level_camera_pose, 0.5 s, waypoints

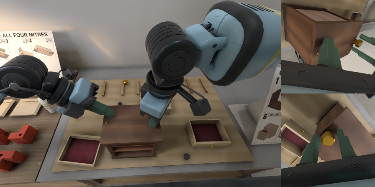R 45 323 183, 0 100 -1, -50 -1 -87, 35. L -94 330 203, 68 73 3, 73 -68 2, 0. Base. Head -3 50. Camera 521, 0 77 64, 100 0 0
R511581296500600499450499413035 L477583301568573503573432502000 B500500500 E500500

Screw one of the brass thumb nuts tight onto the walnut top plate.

R511581296500600499404500472021 L476585301567574503574433503000
